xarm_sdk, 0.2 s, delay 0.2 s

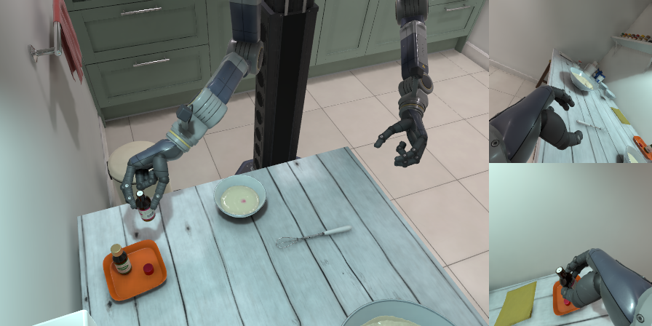R 428 -554 172, 74 -32 -59, -39 -92 1, 22, tips 15 27 124, 24 63 126, 5 65 125, -10 43 56, -22 42 51. L 438 38 134, 20 -93 -31, -98 -21 -1, 50, tips 15 -14 124, 24 -79 125, 6 -79 125, -10 -40 66, -21 -39 60. Camera 946 -524 786, -65 23 -72, 33 94 0
right.set_servo_cartesian([427.8, -554.4, 172.2, 179.3, -53.8, -22.5])
right.set_gripper_position(194)
right.move_thumb(14.8, 27.1, 124.1)
right.move_index(24.1, 63.4, 125.5)
right.move_middle(5.3, 64.7, 124.9)
right.move_ring(-10.4, 43.2, 56.1)
right.move_little(-22.0, 41.8, 51.1)
left.set_servo_cartesian([437.6, 38.1, 133.6, -178.9, -72.1, -79.0])
left.set_gripper_position(443)
left.move_thumb(14.9, -14.0, 124.0)
left.move_index(23.9, -79.1, 125.2)
left.move_middle(6.5, -78.9, 125.0)
left.move_ring(-10.2, -39.9, 66.4)
left.move_little(-21.5, -38.9, 59.7)

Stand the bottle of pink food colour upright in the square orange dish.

right.set_servo_cartesian([441.5, -579.2, 172.0, 179.3, -60.2, -35.7])
right.set_gripper_position(65)
right.move_thumb(19.2, 59.0, 111.2)
right.move_index(21.3, 46.1, 119.5)
right.move_middle(5.1, 50.7, 118.9)
right.move_ring(-10.8, 42.8, 55.6)
right.move_little(-21.2, 40.9, 51.7)
left.set_servo_cartesian([437.6, 37.9, 133.6, -178.9, -72.1, -79.0])
left.set_gripper_position(444)
left.move_index(23.8, -79.0, 125.2)
left.move_middle(6.5, -78.8, 125.0)
left.move_ring(-10.2, -39.8, 66.4)
left.move_little(-21.2, -38.9, 59.7)
